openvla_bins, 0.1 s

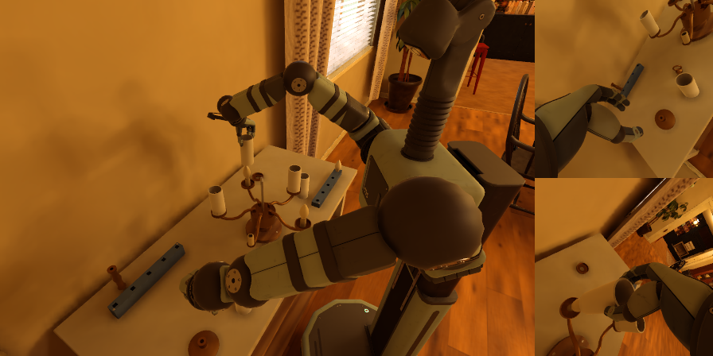R -84 -147 1088, 3 80 60, 52 -52 68, 46, tips 12 10 105, 20 68 105, 5 69 105, -8 36 47. L -127 257 585, 4 81 59, 69 41 -60, 42, tips 13 -12 104, 20 -66 106, 5 -67 106, -8 -34 55. Base. Camera 1642, -2 -80 -60

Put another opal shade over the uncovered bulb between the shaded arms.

127 128 127 128 128 128 98 128 128 128 128 128 128 128 128 128 128 128 128 128 128 128 128 128 128 133 128 128 128 128 128 128 128 128 128 128 128 128 128 128 128
